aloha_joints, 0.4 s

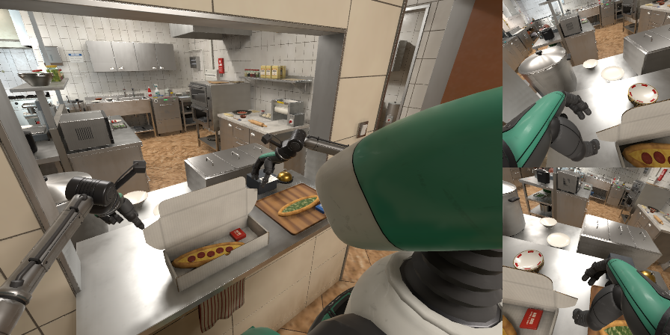R joints 86 56 -77 93 72 -61 58, 594 -217 199, 6 37 -93, 98 -21 -2, 51, tips 15 14 124, 24 80 125, 6 80 125, -10 40 66, -21 39 59. L joints 78 54 -66 91 69 -65 54, 599 215 201, 6 -37 -93, -98 -18 1, 45, tips 15 -17 124, 24 -76 126, 6 -77 125, -10 -40 66, -21 -39 59. Torso joints 428. Base. Camera -13 246 606, 74 -52 -42, -58 -82 0
[1.360, 0.936, -1.145, 1.589, 1.205, -1.132, 0.948, 0.47, 0.015, -0.017, 0.124, 0.024, -0.076, 0.126, 0.006, -0.077, 0.125, -0.010, -0.040, 0.066, -0.021, -0.039, 0.059, 1.497, 0.981, -1.338, 1.616, 1.263, -1.065, 1.016, 0.53, 0.015, 0.014, 0.124, 0.024, 0.080, 0.125, 0.006, 0.080, 0.125, -0.010, 0.040, 0.066, -0.021, 0.039, 0.059, 0.428, 0.000, 0.000, 0.000]

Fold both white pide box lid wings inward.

[1.332, 0.901, -1.167, 1.599, 1.150, -1.117, 0.999, 0.23, 0.015, -0.027, 0.124, 0.024, -0.067, 0.125, 0.006, -0.067, 0.125, -0.010, -0.040, 0.066, -0.021, -0.039, 0.060, 1.461, 0.944, -1.354, 1.612, 1.221, -1.036, 1.052, 0.27, 0.015, 0.027, 0.124, 0.024, 0.066, 0.126, 0.006, 0.067, 0.125, -0.010, 0.040, 0.066, -0.021, 0.039, 0.059, 0.428, 0.000, 0.000, 0.000]
